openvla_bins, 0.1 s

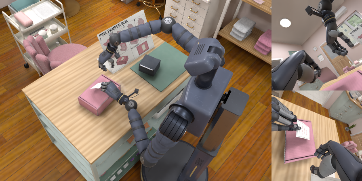R -172 -144 1601, 20 52 83, -94 33 2, 31, tips 15 24 124, 21 70 126, 4 70 125, -12 71 122, -27 73 109. L -199 -32 1527, -75 -17 64, 34 73 59, 0, tips 15 -39 124, 17 -51 125, 6 -44 67, -10 -41 59, -21 -41 53. Base. Camera 2233, 3 -59 -81

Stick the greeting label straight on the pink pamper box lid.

128 128 128 128 128 128 83 128 128 128 128 128 128 128 128 128 128 128 128 128 128 128 127 128 130 132 130 125 0 128 128 128 128 128 128 128 128 128 128 128 128 128 128 128 128 128 128
